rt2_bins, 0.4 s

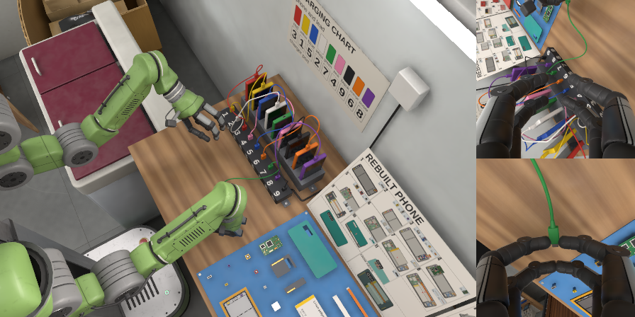R 453 -157 65, -8 4 -100, 74 -66 -9, 8, tips 19 -13 131, 18 11 131, -18 6 130, -18 -6 130. L 549 63 210, 35 -63 -69, -45 54 -71, 25, tips 18 24 146, 18 -17 146, -18 -17 146, -18 17 146. Base. Camera 366 -433 1172, 19 37 -91, 87 -49 -2

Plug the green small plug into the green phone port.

0 190 173 154 171 98 173 255 128 130 126 128 125 126 128 124 125 128 131 126 133 123 142 165 74 112 204 128 128 130 128 121 130 128 121 130 128 135 130 128 128 128
